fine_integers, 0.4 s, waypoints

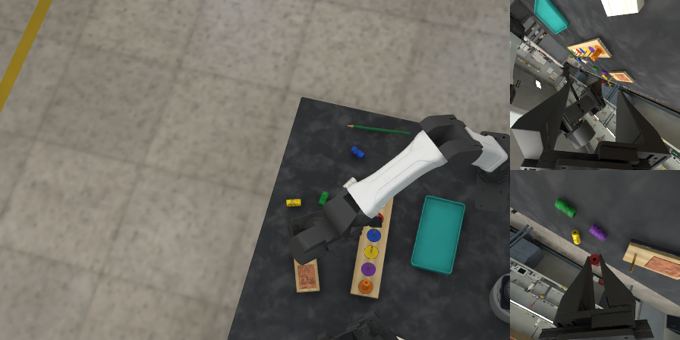R 443 -88 67, 52 -28 -81, -35 79 -50, 15. L 301 141 119, 16 -85 -50, 79 42 -45, 75. Camera 342 571 1801, 13 -40 -91, -98 -17 -7
44264,-8846,6679,-6639,25326,-5825,1472,30108,14094,11896,9361,21236,-11015,7500

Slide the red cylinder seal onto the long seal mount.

40762,-10005,8009,-12283,24735,-7573,472,30085,14086,11876,9363,21242,-11019,7500
